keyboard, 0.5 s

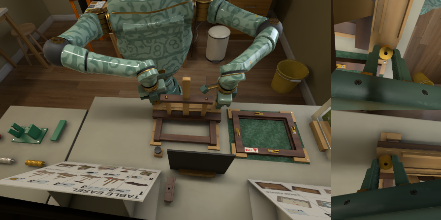R -93 647 511, 6 99 12, 98 -8 20, 24. L 182 644 480, -4 99 15, 11 -14 98, 24. Base. Camera 1584, -6 81 58, 100 8 0

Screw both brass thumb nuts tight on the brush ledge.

R> d1 k3 q44 l6 z15 L> i2 q44 l6 z15
